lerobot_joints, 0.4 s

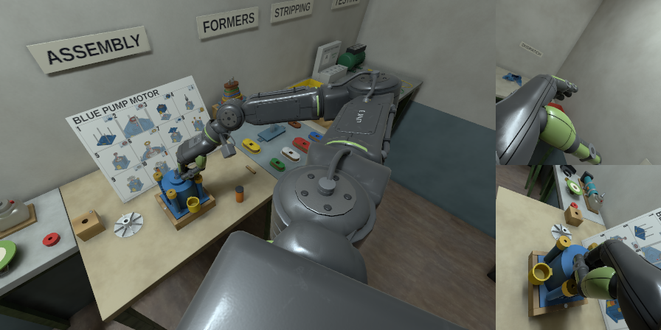R joints 87 101 -101 119 100 -38 -25, 373 -381 961, 7 4 -100, 82 56 9, 0, tips 35 73 98, 21 54 121, 4 38 110, -10 43 56, -22 42 51. L joints 14 110 26 136 43 -72 150, 437 338 1410, 95 -26 -16, -30 -91 -29, 96, tips 15 12 123, 21 -106 124, 4 -106 125, -13 -107 122, -28 -104 102. Torso joints 456. Base. Head -65 45. Camera 59 -71 1427, 30 -64 -71, -90 -43 0
{"right_j1.pos": 87.4, "right_j2.pos": 100.6, "right_j3.pos": -101.4, "right_j4.pos": 118.7, "right_j5.pos": 100.4, "right_j6.pos": -37.6, "right_j7.pos": -25.4, "right_grip.pos": 0, "right_thumb_x.pos": 35.0, "right_thumb_y.pos": 73.3, "right_thumb_z.pos": 98.3, "right_index_x.pos": 20.5, "right_index_y.pos": 53.9, "right_index_z.pos": 121.1, "right_middle_x.pos": 4.4, "right_middle_y.pos": 37.6, "right_middle_z.pos": 109.8, "right_ring_x.pos": -10.0, "right_ring_y.pos": 43.1, "right_ring_z.pos": 55.9, "right_little_x.pos": -21.7, "right_little_y.pos": 41.6, "right_little_z.pos": 51.0, "left_j1.pos": 13.5, "left_j2.pos": 109.6, "left_j3.pos": 26.0, "left_j4.pos": 136.3, "left_j5.pos": 43.3, "left_j6.pos": -72.3, "left_j7.pos": 150.5, "left_grip.pos": 100, "left_thumb_x.pos": 15.0, "left_thumb_y.pos": 12.0, "left_thumb_z.pos": 123.1, "left_index_x.pos": 21.1, "left_index_y.pos": -105.6, "left_index_z.pos": 124.2, "left_middle_x.pos": 4.0, "left_middle_y.pos": -106.2, "left_middle_z.pos": 125.3, "left_ring_x.pos": -12.6, "left_ring_y.pos": -106.9, "left_ring_z.pos": 121.5, "left_little_x.pos": -28.2, "left_little_y.pos": -104.4, "left_little_z.pos": 102.2, "t1.pos": 456.2, "forward.pos": 0.0, "left.pos": 0.0, "turn_left.pos": 0.0, "pan.pos": -64.8, "tilt.pos": 45.4}

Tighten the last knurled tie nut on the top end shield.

{"right_j1.pos": 87.5, "right_j2.pos": 101.5, "right_j3.pos": -101.2, "right_j4.pos": 119.0, "right_j5.pos": 100.7, "right_j6.pos": -38.4, "right_j7.pos": -25.8, "right_grip.pos": 0, "right_thumb_x.pos": 27.5, "right_thumb_y.pos": 59.0, "right_thumb_z.pos": 107.0, "right_index_x.pos": 22.2, "right_index_y.pos": 54.0, "right_index_z.pos": 117.9, "right_middle_x.pos": 5.4, "right_middle_y.pos": 51.6, "right_middle_z.pos": 116.8, "right_ring_x.pos": -10.0, "right_ring_y.pos": 41.7, "right_ring_z.pos": 60.8, "right_little_x.pos": -21.0, "right_little_y.pos": 40.7, "right_little_z.pos": 55.0, "left_j1.pos": 13.9, "left_j2.pos": 109.5, "left_j3.pos": 26.1, "left_j4.pos": 136.6, "left_j5.pos": 43.5, "left_j6.pos": -72.6, "left_j7.pos": 150.3, "left_grip.pos": 100, "left_thumb_x.pos": 15.0, "left_thumb_y.pos": 11.9, "left_thumb_z.pos": 123.1, "left_index_x.pos": 21.1, "left_index_y.pos": -105.6, "left_index_z.pos": 124.2, "left_middle_x.pos": 4.0, "left_middle_y.pos": -106.2, "left_middle_z.pos": 125.3, "left_ring_x.pos": -12.6, "left_ring_y.pos": -106.9, "left_ring_z.pos": 121.5, "left_little_x.pos": -28.2, "left_little_y.pos": -104.4, "left_little_z.pos": 102.2, "t1.pos": 456.3, "forward.pos": -0.2, "left.pos": -0.3, "turn_left.pos": -0.1, "pan.pos": -64.8, "tilt.pos": 45.4}
